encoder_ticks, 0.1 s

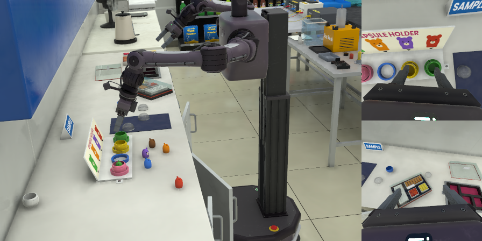R joints 82 122 -58 144 -55 5 -72, 404 -370 1109, 75 8 -66, 21 -97 11, 110. L joints 103 59 -104 85 -67 0 -71, 610 358 959, 37 -5 -93, -14 -99 0, 67. Torso joints 698. Base. Camera 450 2042 1664, -5 -92 -39, -100 8 -6
2985,3438,1392,3682,1419,2109,1224,110,3223,2725,860,3019,1288,2048,1235,67,698,0,0,2048

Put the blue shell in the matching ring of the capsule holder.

2985,3440,1385,3684,1424,2105,1221,110,3209,2673,874,3052,1289,2031,1289,67,701,0,0,2048
